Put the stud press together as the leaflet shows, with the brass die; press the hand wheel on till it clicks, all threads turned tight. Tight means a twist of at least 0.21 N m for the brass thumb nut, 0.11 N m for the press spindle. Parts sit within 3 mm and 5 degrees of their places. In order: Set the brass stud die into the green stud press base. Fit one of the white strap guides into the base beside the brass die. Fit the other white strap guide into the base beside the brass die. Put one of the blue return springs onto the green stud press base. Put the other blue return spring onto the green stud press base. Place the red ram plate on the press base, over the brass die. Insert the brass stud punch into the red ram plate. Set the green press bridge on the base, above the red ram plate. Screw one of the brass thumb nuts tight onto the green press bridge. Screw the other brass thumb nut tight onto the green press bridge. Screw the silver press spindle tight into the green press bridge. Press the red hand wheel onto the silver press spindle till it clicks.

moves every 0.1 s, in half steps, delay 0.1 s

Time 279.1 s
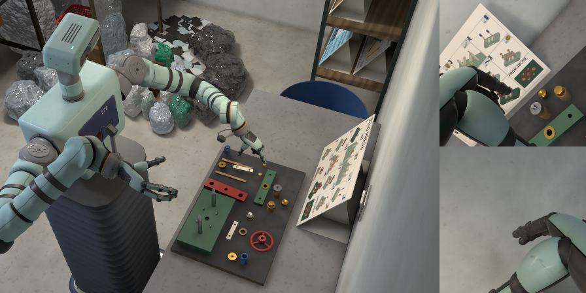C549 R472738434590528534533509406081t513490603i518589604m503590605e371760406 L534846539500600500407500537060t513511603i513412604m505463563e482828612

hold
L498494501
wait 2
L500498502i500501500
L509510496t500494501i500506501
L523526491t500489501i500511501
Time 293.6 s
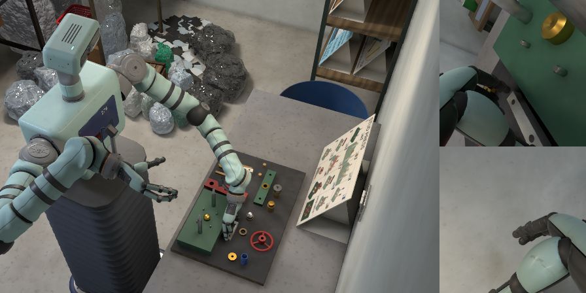C549 R472738434590528534533509406081t513490603i518589604m503590605e371760406 L516895496518598492540500591060t512510603i513411604m505464562e483833580

L500500502
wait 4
L500496502
hold
hold
hold
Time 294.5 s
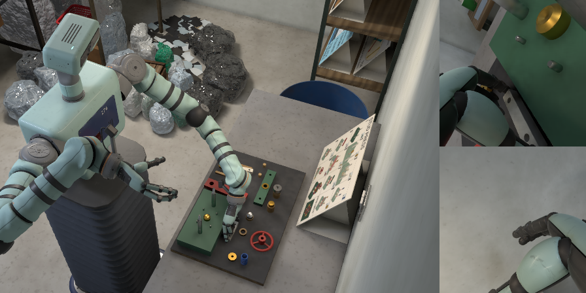C549 R472738434590528534533509406081t513490603i518589604m503590605e371760406 L516896496519598492540500592060t512510603i513411604m505464562e483833580

hold
hold
L500496502
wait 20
Lt500491501i499511502
hold
Lt500492501
L498496501t500495501i500504501
Lt500491502i501510502m500500499
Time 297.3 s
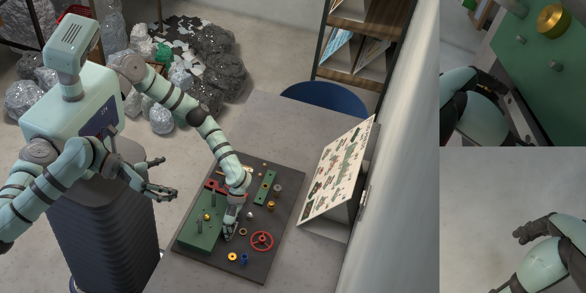C549 R472738434590528534533509406081t513490603i518589604m503590605e371760406 L516895496519598492540500592053t512506604i512416605m505464562e483833580

Lt500486502i501515502m500500497
L500488502t500485502i501515502
L497470503m500500497
L495452505500494500500m500500497
L492440506500482500500
L489432510500472500500
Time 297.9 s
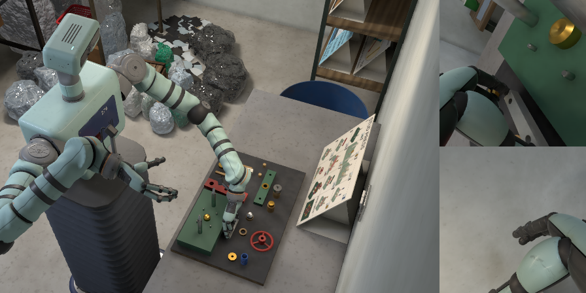C549 R472738434590528534533509406081t513490603i518589604m503590605e371760406 L516890496519598493538499592052t512505604i513417605m505464558e485831583

L487426509498466500500m500500497
L485422509498466500500
L485422509500466502500
L485422509500464502500t501486502m500499498
L485422509500464502500
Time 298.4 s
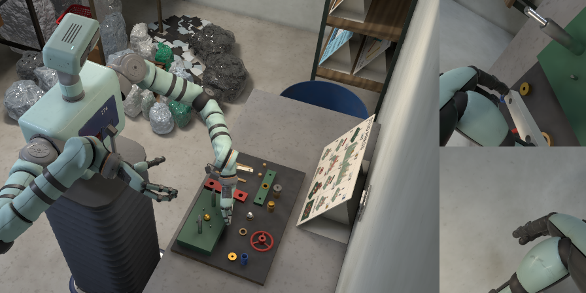C549 R472738434590528534533509406081t513490603i518589604m503590605e371760406 L513870498521598498509500600052t512505604i513417605m506464555e489825593

L487422509501466502500
L487422509502466500500
L485424513500466500500
L477432517500466500500
L468450523500464500500
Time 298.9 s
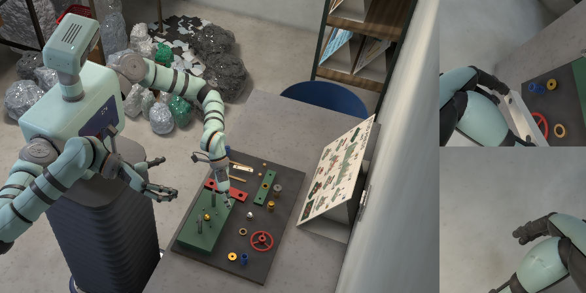C549 R472738434590528534533509406081t513490603i518589604m503590605e371760406 L509847502520598506472500596053t512505604i513417605m506463553e494816594

L456470530500464502500
L450492535501466502500
L455516532504466501500
L467538525502464500500
L481556512501464502500
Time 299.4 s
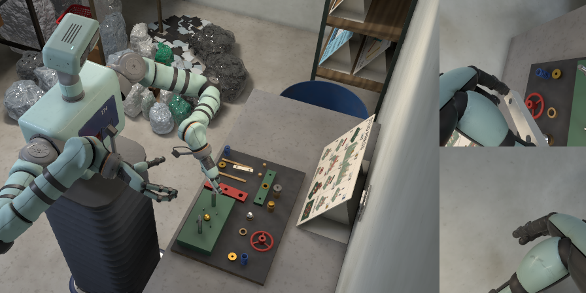C549 R472738434590528534533509406081t513490603i518589604m503590605e371760406 L498843509518598511445500583053t512505604i513417605m506463553e494816595

L493568504502466500500
L498574501500466500500
L498576501500464500500
L497578503500464500500
L497574503500468500500
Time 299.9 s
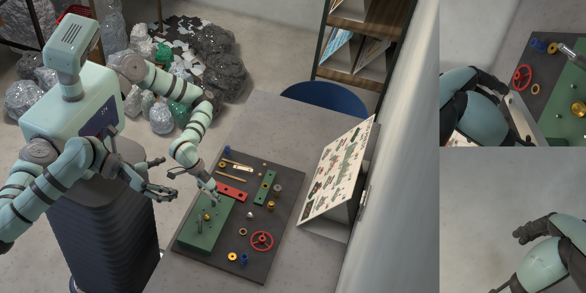C549 R472738434590528534533509406081t513490603i518589604m503590605e371760406 L496865510511598517418500557053t512505604i513417605m506463553e485831589

L498568501500470498500
L498558501500476498500
L500546502500486500500
L500530502
hold
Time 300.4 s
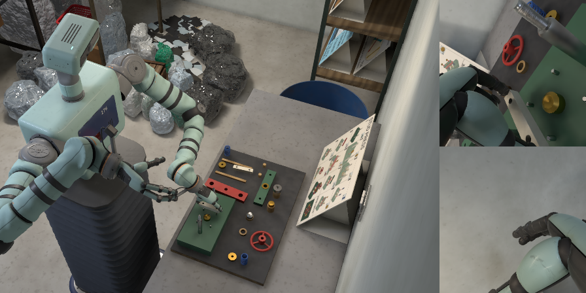C549 R472738434590528534533509406081t513490603i518589604m503590605e371760406 L496881510507598520407499538053t512505604i513417605m506463553e479838586

hold
hold
L500500502500500498500
L502502500501502496500
L502504500
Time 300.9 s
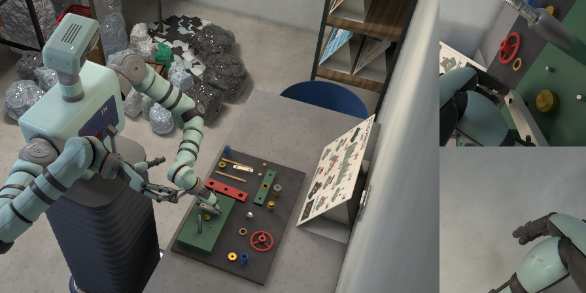C549 R472738434590528534533509406081t513490603i518589604m503590605e371760406 L496883511508598520407500538053t512505604i513417605m506463553e479838586

L500506502
L497508503
L499508504
L500508502
L500508502
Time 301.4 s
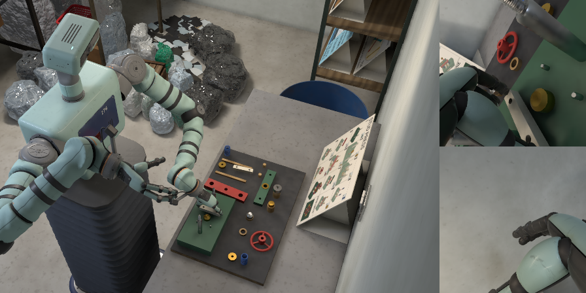C549 R472738434590528534533509406081t513490603i518589604m503590605e371760406 L496885510509598520408501539053t512505604i513417605m506463553e479838586

hold
hold
hold
Lt501493501i500507501
Lt501500500i500501500
Lt500501500i500499500
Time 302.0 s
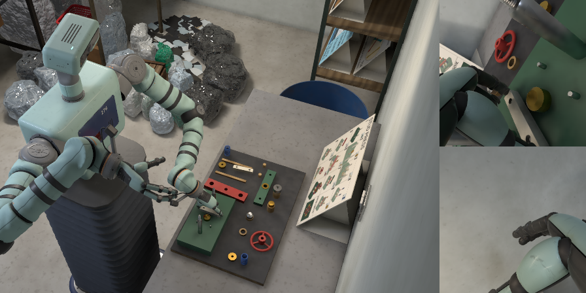C549 R472738434590528534533509406081t513490603i518589604m503590605e371760406 L497886510509598520408501539054t513506604i513417605m506463553e479838586

Lt500501500i500498500
Lt499501500i500498500
Lt500502500i500498500
Lt500504499i500496499m500501503
Lt500503499m500500505
Lm500500505
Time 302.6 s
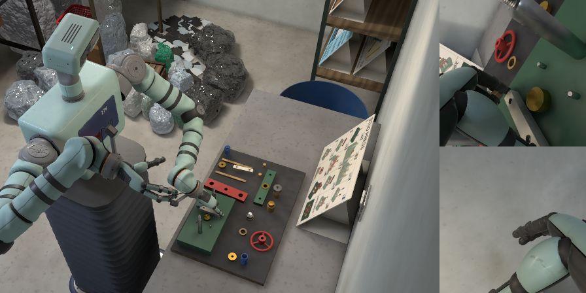C549 R472738434590528534533509406081t513490603i518589604m503590605e371760406 L497886510509598520408501539061t513511603i513411604m506463556e479838586

Lm500500505
Lm500500504
Lt500499500m500500504
hold
hold
hold
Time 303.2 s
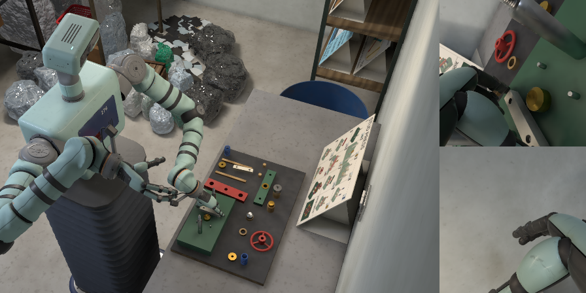C549 R472738434590528534533509406081t513490603i518589604m503590605e371760406 L497886510509598520408501539061t512510603i513411604m505463562e479838586

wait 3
L498488501
L497470497
L497452497498498500500e507492496
L498436500496498501500
L502426509491498504500
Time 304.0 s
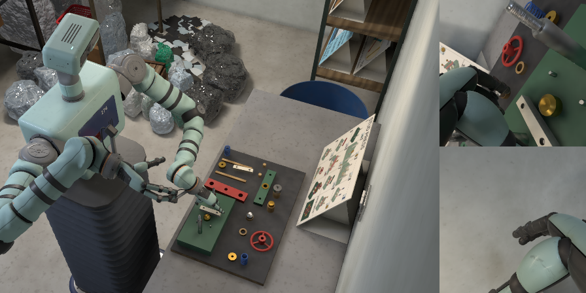C549 R472738434590528534533509406081t513490603i518589604m503590605e371760406 L496877510509598518407501538061t512510603i513411604m505463562e480837585

L509418523486496505500
L520430546484496506500e514478553
L534460572484496506500e514468588
L542486589486496505500e505464606
L545496593486496505500
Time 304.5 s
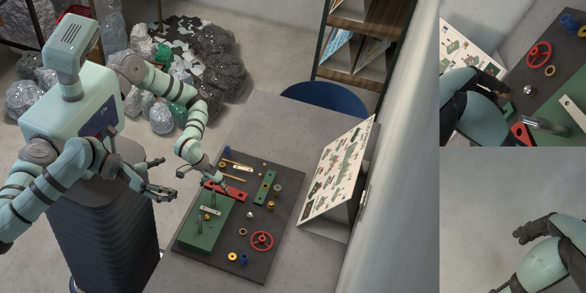C549 R472738434590528534533509406081t513490603i518589604m503590605e371760406 L502863521503600505406501535061t512510603i513411604m505463562e482833598

L543502593486496505500
L544508591486496505500
L542514589486496505500
L541524586486496505500
L539532584485496504500
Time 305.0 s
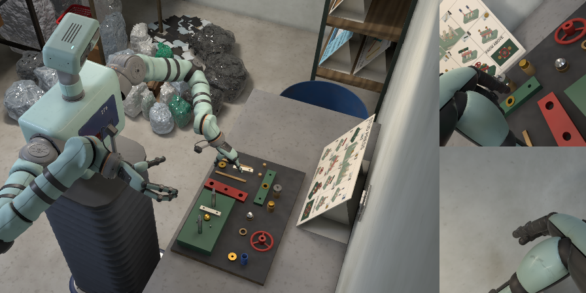C549 R472738434590528534533509406081t513490603i518589604m503590605e371760406 L514866545498600492405501531061t512510603i513411604m505463562e477821627

L538540581485496504500
L537546577485496504500
L534550572486496505500
L528546560489496503500
L522536546491496502500
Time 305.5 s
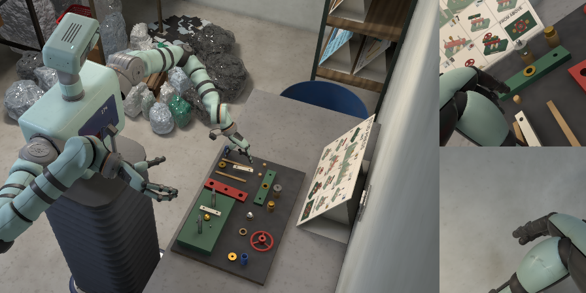C549 R472738434590528534533509406081t513490603i518589604m503590605e371760406 L524879566494598479404500528061t512510603i513411604m505463562e467814641

L511520530494498501500
L503506513
hold
hold
hold
hold
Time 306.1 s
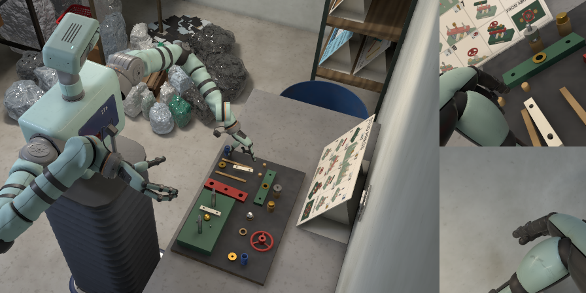C549 R472738434590528534533509406081t513490603i518589604m503590605e371760406 L527883571493597475404500527061t512510603i513411604m505463563e465813643

hold
L497498497
hold
hold
hold
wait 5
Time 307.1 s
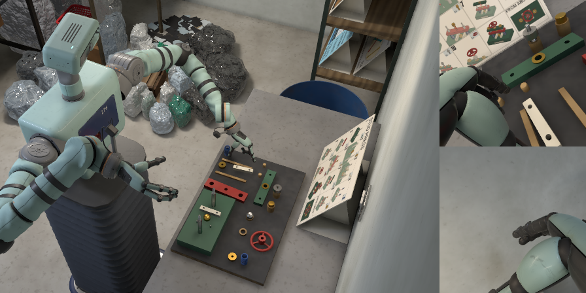C549 R472738434590528534533509406081t513490603i518589604m503590605e371760406 L527883571493597475404500527061t512510603i513411604m505463563e466814643

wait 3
L501510494500500502500
L504524491
L505528489
L502528490
L502524492
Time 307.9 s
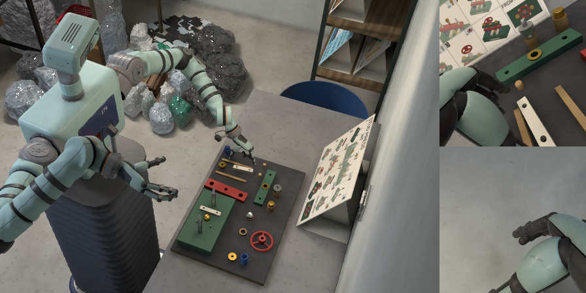C549 R473738434590528534533509406081t513490603i518589604m503590605e371760406 L528889569492597475404499527061t512510603i513411604m505463562e466819639

L499520494
L497518495
L497516497500500500500
L496510499
hold
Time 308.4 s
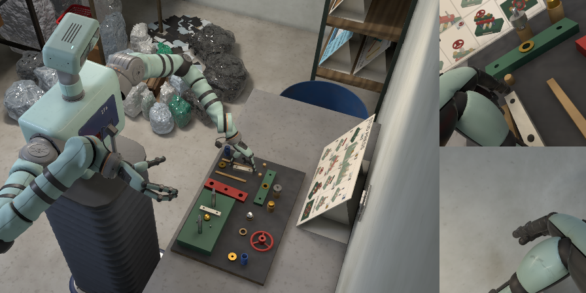C549 R472738434590528534533509406081t513490603i518589604m503590605e371760406 L528895567492597475404499527061t512510603i513411604m505463563e466823637

hold
hold
hold
hold
L500496502
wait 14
Lt500499501i500501500
Lt500489502i500505502
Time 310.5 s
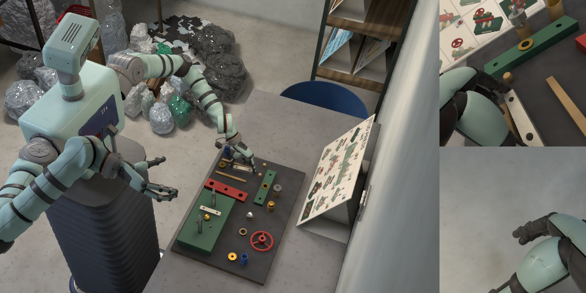C549 R472738434590528534533509406081t513490603i518589604m503590605e371760406 L528895568492597475404499527061t512510603i513411604m505463562e466823637

Lt500490501
Li499500500
Lt500498501i500505502
Lt500494502i500511503m500500498
Lt500489502i500517503m500500497
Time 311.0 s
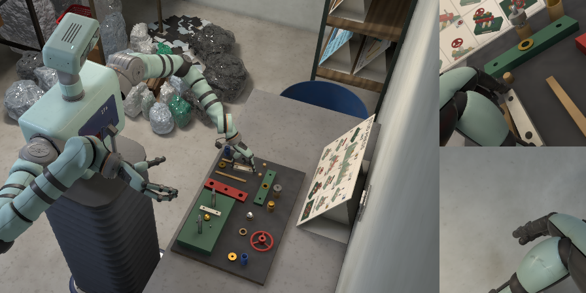C549 R472738434590528534533509406081t513490603i518589604m503590605e371760406 L528895568492597475404499527054t512505604i513413605m505463562e466823637

L499486498t500487502i500514503
L499468496t500486502m500500497e511478507
L506458477500502500500m500500497
L512458449t501486502
L518458428498502500500
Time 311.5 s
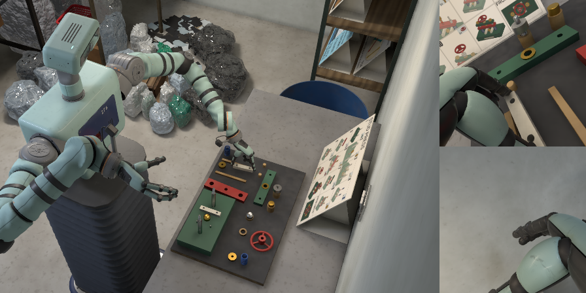C549 R472738434590528534533509406081t513490603i518589604m503590605e371760406 L529889564492597475404499528053t512505604i512416606m506463558e470820636

L520454418498504500500m500500497
L517456414500504500500
L512458410500504500500
L501464410m500500498
L487472408500502500500
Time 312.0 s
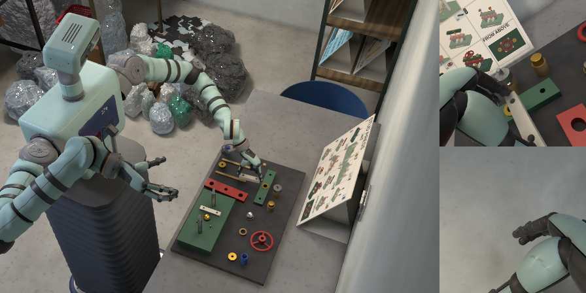C549 R473738434590528534533509406081t513490603i518589604m503590605e371760406 L534878540491596475405499531053t513505604i513416606m506463555e480824621

L473480409500504500500
L462488410
L453494416499504498500
L440498424
L430502433500504500500e493526451
